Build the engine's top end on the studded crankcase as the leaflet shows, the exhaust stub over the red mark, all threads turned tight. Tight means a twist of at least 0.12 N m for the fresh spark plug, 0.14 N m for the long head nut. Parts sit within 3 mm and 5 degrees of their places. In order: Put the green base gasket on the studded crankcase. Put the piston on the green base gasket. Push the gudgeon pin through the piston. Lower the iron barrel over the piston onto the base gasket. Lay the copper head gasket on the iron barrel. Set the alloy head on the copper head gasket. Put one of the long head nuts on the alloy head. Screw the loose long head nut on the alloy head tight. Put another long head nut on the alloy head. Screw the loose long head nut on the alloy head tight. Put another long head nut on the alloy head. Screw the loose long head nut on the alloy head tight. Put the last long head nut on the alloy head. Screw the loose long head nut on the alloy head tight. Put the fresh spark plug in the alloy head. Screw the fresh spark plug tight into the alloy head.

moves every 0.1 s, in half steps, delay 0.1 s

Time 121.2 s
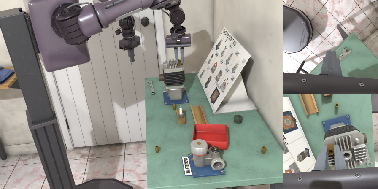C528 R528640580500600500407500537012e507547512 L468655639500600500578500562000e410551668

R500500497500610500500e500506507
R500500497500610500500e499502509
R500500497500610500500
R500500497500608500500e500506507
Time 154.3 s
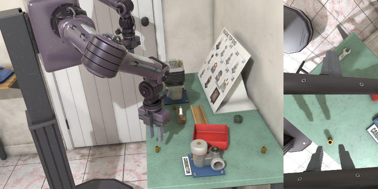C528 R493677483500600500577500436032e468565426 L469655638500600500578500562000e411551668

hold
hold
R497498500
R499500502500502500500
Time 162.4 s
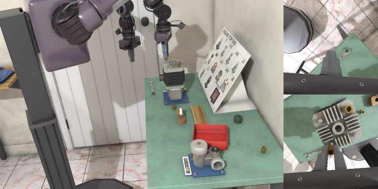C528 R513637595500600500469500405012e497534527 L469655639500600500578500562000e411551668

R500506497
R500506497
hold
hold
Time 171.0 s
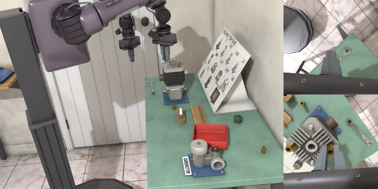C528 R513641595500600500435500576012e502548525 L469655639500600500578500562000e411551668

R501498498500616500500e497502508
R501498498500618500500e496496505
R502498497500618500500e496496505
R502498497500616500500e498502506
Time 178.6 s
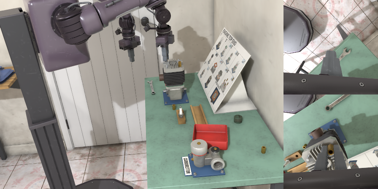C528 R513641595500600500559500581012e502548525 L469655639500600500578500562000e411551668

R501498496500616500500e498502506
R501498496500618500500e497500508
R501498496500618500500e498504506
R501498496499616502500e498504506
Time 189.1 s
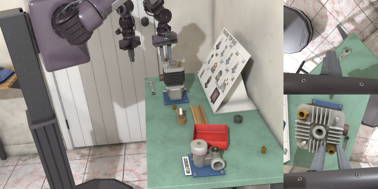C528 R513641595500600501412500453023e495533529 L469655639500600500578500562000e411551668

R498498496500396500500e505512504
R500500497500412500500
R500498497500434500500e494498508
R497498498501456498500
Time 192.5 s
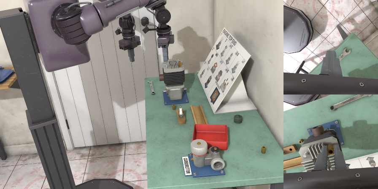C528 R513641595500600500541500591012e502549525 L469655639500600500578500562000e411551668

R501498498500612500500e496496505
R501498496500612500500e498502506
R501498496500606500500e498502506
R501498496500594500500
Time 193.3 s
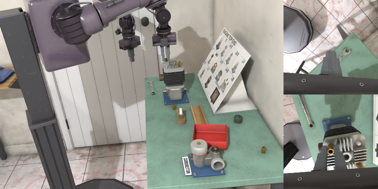C528 R513641595500600500598500481013e503549525 L469655639500600500578500562000e411551668

R501498496500536500500e495492506
R500500497500528500500
R500500497501518498500e498496503
R500500497501508498500
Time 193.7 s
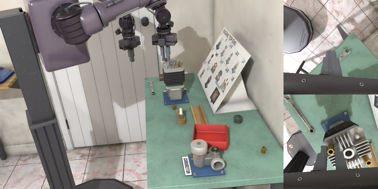C528 R513641595500600500592500461014e502548525 L469655639500600500578500562000e411551668

hold
hold
R501498496500500500513
hold
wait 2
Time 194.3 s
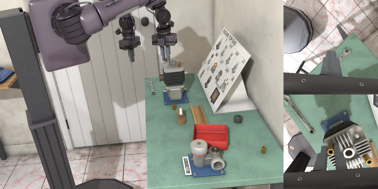C528 R513641595500600500592500460019e502547525 L469655639500600500578500562000e411551668

hold
hold
hold
hold
R497488498
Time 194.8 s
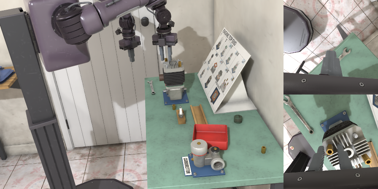C528 R513641595500600500592500460027e502547525 L469655639500600500578500562000e411551668

R497468498
R498456496e490468503
R500454497e487464508
R498466496e490476507
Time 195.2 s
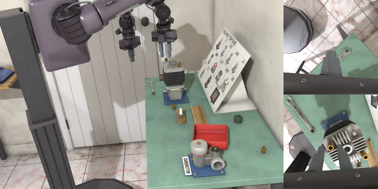C528 R513634595500600500592500460027e501541524 L469655639500600500578500562000e411551668

R498484496
hold
hold
hold
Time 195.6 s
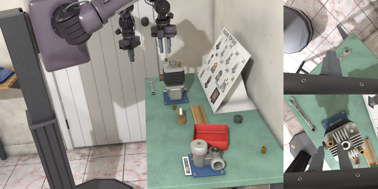C528 R513631595500600500592500460027e500540524 L469655639500600500578500562000e411551668

hold
B503499500
B511494500
B522489501
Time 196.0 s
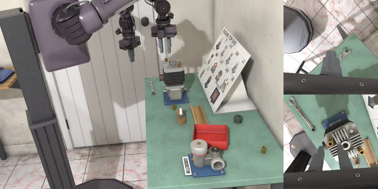C528 R514631595500600500592500460027e503540524 L469655639500600500578500562000e413551668

B530485501
R511504495499500502500 B531484501
B526486500
B517492500
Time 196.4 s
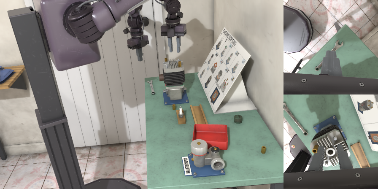C528 R530632595499600500592501460027e517540524 L485656638499600500578501562000e427551667

hold
hold
hold
hold
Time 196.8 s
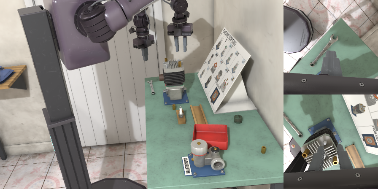C528 R530631595501600500592499460027e518539524 L485655638500600500578500562000e427551668

hold
hold
hold
hold
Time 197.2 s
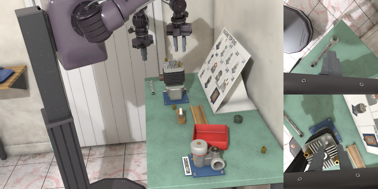C528 R532632595500600500592500460027e518540524 L487655638499600500578501562000e428551667

hold
hold
R508492479500504500505 L495480511
R519488457500510500500 L490466527
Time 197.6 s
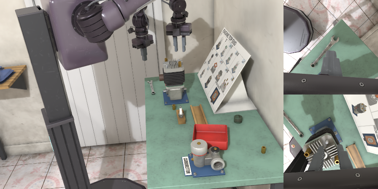C528 R531631594500600500592500460027e519539523 L486655638500600500578500562000e427550668

R529496432500518500500 L479476549
R535512411500522500500 L469496564
R540522398500528500500e524510416 L473516557
R546526393500532500500e518512414 L482526539e482524507
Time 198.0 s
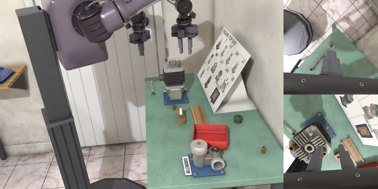C528 R538632579500600500585500447032e524540506 L481652650500600500578500562000e416551670

R547530391500534500500e515518415 L490518517e492520501
R546532390500536500500e508520417
R546532393500538500500e503522421
R544534391500538500500e499524427 L500498497
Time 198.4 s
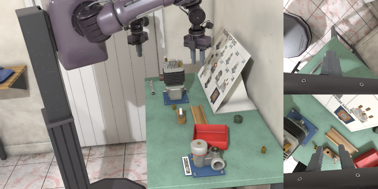C528 R549639555500600500568500426032e526544487 L480655654500600500578500562000e415554670

R543534393500538500500e495524432
R545534394500538500500e492522437
R545534394500540500500e490522443
R544536396498540499500e488522449
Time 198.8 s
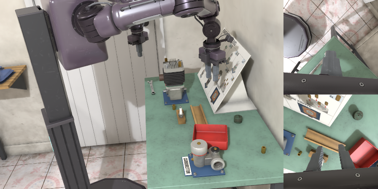C528 R559647532500600500543500410032e524549471 L480655654500600500578500562000e415554670

R545536397498540499500
R544536396500540500500
R544538396500538500500
R544538396501538498500
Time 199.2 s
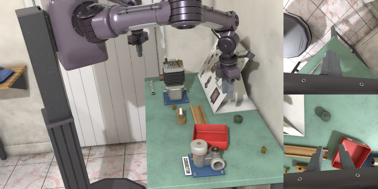C528 R570655509499600500513500401032e521555461 L480655654500600500578500562000e415554670

R544540396501536498500
R543540397498534499500
R542540402498532499500
R539540405500530500500 L497500500
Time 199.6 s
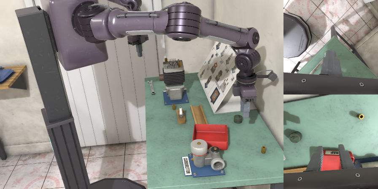C528 R580664486500600500486500401032e520561458 L480655654500600500578500562000e415554670

R536538417500526500500
R528536434500520497500
R519538457500512497500
R508536476498508499500
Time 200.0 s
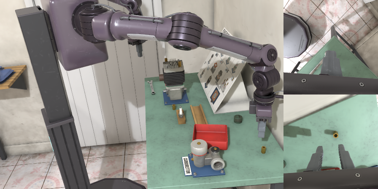C528 R588673469500600500469500405032e521569462 L480655654500600500578500562000e415554670

R500520493
hold
hold
R496498499
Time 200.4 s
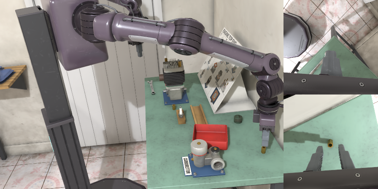C528 R589678467500600500466500406032e522571464 L480655654500600500578500562000e415554670

R496502499
R497518500500496500500
R498534503500494500500
R496538502
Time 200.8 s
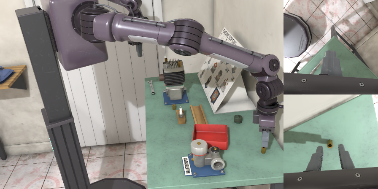C528 R589681467500600500468500405032e522574466 L480655654500600500578500562000e415554670

R496530502
R496516499
hold
hold
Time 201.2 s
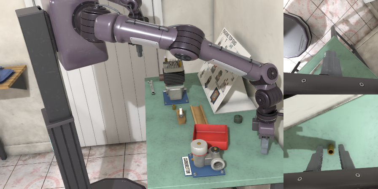C528 R588687468500600500469500405032e522578468 L480655654500600500578500562000e415554670

hold
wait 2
R496496502
hold
hold
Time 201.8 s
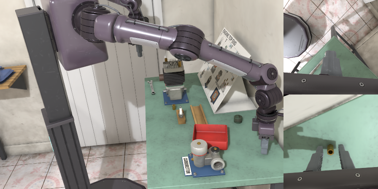C528 R588686468500600500469500405032e522577468 L480655654500600500578500562000e415554670

hold
R497498500500500500468
hold
hold
hold
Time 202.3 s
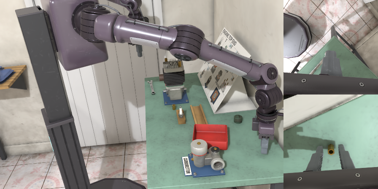C528 R589686468500600500469500405021e522578468 L480655654500600500578500562000e415554670

hold
hold
R493488502500496500500
R485470507500488500500
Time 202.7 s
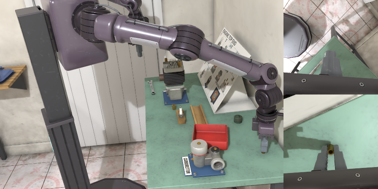C528 R588686468500600500469500405012e522577468 L480655654500600500578500562000e415554670

R474460516500472500500
R456460530500450500500
R445462544500432500500
R444462553502420501500
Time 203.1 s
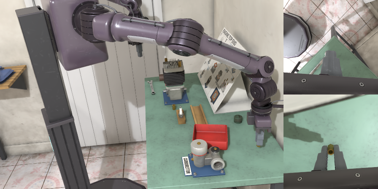C528 R582678473500600500498500400012e519567457 L480655654500600500578500562000e415554670

R448464558502416501500e489478477
R453464557500414500500
R457464555500414500500
R459466557500414500500
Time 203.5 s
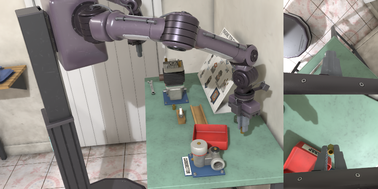C528 R571671485501600500559500419012e516562451 L480655654500600500578500562000e415554670

R462468556499414502500
R466468554499414502500
R468470554500414500500
R468470554500414500500
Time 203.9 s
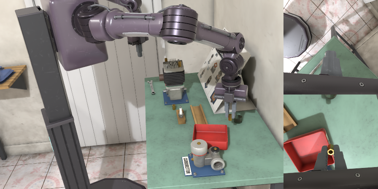C528 R563664498500600500596500472012e516558453 L480655654500600500578500562000e415554670

R470470555500414500500
R471470553500414500500
R472472552500414500500
R474472553500414500500
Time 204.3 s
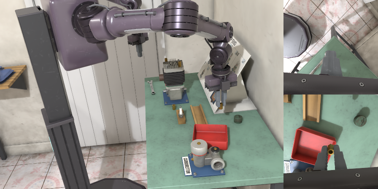C528 R557657510500600500593500537012e518554457 L480655654500600500578500562000e415554670

R474472553500414500500
R474472553502416501500e515474538
R474474553502416501500
R477474552500414500500
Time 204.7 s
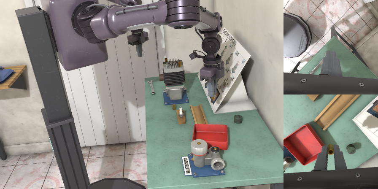C528 R552652521500600500551500586012e521548463 L480655654500600500578500562000e415554670

R477474552500414500500
R478472554500414500500
R476474554500414500500e509470549
R477474552500414500500e510486544
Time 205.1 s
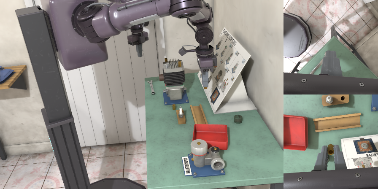C528 R547646534500600500487500599012e523543473 L480655654500600500578500562000e415554670

R478474554500414500500
R478476554500414500500
R479474556502414501500
R479474556502414501500
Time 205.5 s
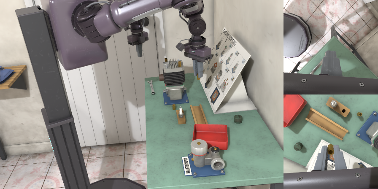C528 R542641546500600500429500570012e524539482 L480655654500600500578500562000e415554670

R480474557501414498500
R478476558500414500500e493470564
R478476561500414500500
R478476561500414500500
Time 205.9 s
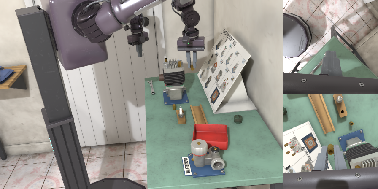C528 R538635559500600500401500512012e522533495 L479655654500600500578500562000e415554670

R479476564500414500500
R480476565500414500500
R479476566502414501500
R478480571502414501500
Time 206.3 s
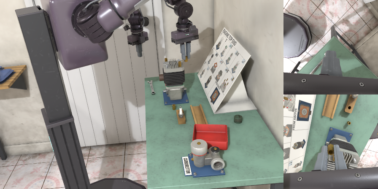C528 R533630574500600499414500448012e518528509 L479655654500600500578500562000e415554670

R477484575501416498500
R477490575501420498500
R481506563500432500500
R487524542500448500500
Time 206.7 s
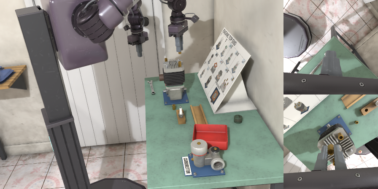C528 R529628591501600500461500408012e511526524 L479655654500600500578500562000e415554670

R493534520502468501500
R498532503502486501500
R498522496
R498512496
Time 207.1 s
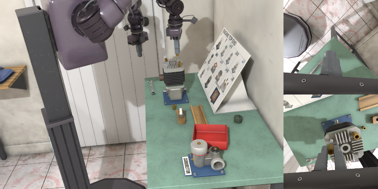C528 R527635596500600500481500402012e511529528 L480655654500600500578500562000e415554670

hold
R500500497
hold
hold
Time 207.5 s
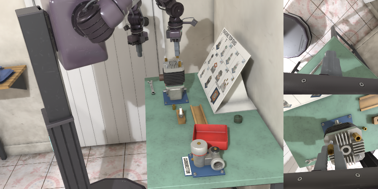C528 R527636596500600500480500402012e511530529 L479655654500600500578500562000e415554670

hold
hold
hold
R499498494
hold
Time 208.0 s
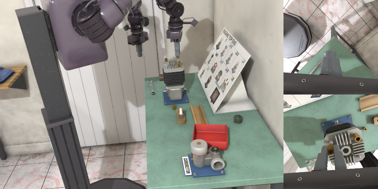C528 R528636595500600500480500402012e511530528 L479655654500600500578500562000e415554670

hold
hold
R500502497
R501506496
R501506496
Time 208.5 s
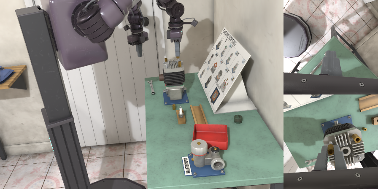C528 R528637595500600500480500402012e511530529 L479655654500600500578500562000e415554670

R500506497
R500506497
R498506496
hold
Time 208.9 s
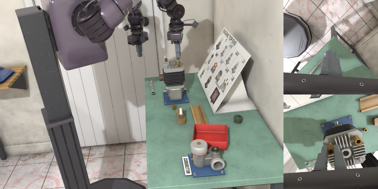C528 R528638595500600500480500402012e512531529 L479655654500600500578500562000e415554670

hold
hold
R498500499500526500500
R498504499500554500500
R498504496500578500500
